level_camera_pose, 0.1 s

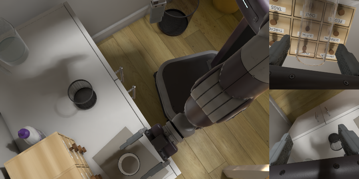R 36 555 398, 0 100 0, 25 0 -97, 94. L -2 788 20, -79 25 -55, 57 0 -82, 94. Camera 911, 0 96 29, 100 0 0
R509639349500600500525500403094 L499697255421525445557500418094

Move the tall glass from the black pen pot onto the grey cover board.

L507695260420525445557500418094
